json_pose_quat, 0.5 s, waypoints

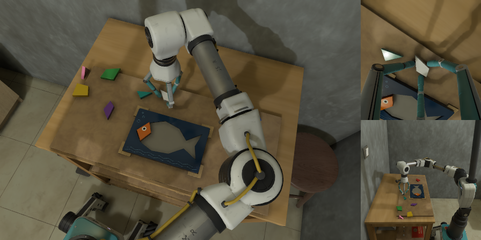R 636 -91 27, 0 0 -100, 21 -98 0, 35, tips 0 -23 199, 21 12 199, -21 12 199. Base. Camera 292 -288 734, 37 15 -92, 44 -90 3
{"arm": {"position": [0.636, -0.091, 0.027], "rotation": [0.002, -0.994, -0.105, 0.001], "gripper": 0.035, "thumb": [0.000, -0.023, 0.199], "index": [0.021, 0.012, 0.199], "middle": [-0.021, 0.012, 0.199]}, "base": [0.000, 0.000, 0.000]}

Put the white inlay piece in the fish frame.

{"arm": {"gripper": 0.013, "thumb": [0.000, -0.016, 0.198], "index": [0.014, 0.008, 0.198], "middle": [-0.013, 0.008, 0.198]}}
